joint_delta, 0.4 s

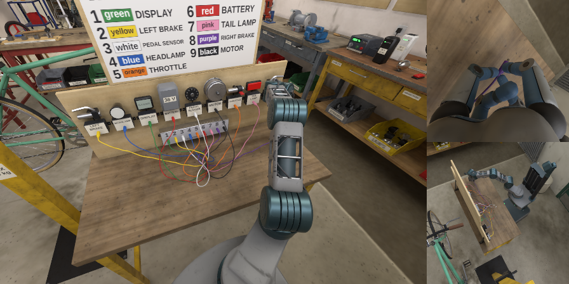R joints 65 -32 45 65 42 67 119, 451 -507 60, -17 -20 -96, -97 22 13, 3, tips 0 -11 157, 25 0 158, 0 11 156, 23 0 98. Torso joints 494. Base. Head -27 43. Camera 13 125 671, 64 -33 -69, -46 -89 0

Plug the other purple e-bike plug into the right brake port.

R479520492491528512466497t500501499i495500500m500497498r500500500 B500500500 E501500
